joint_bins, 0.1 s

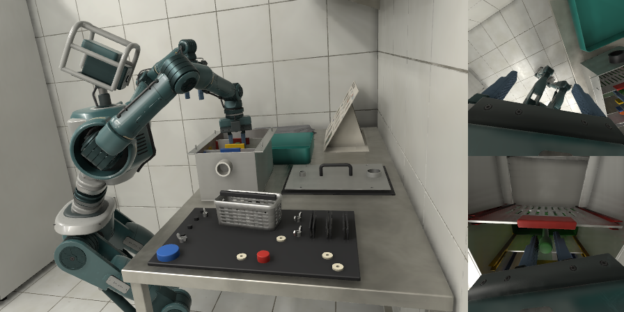R joints 129 7 -125 86 -47 71 -25, 460 -13 128, 1 -2 -100, 100 -9 1, 30. L joints 158 64 -119 106 -54 114 -108, 327 330 302, 0 0 -100, 49 -87 0, 110. Torso joints 264. Base. Camera 329 -1257 464, 9 96 -27, 99 -12 -10

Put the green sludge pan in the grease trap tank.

128 128 128 128 128 128 128 83 128 128 128 128 128 128 128 255 128 128 128 128
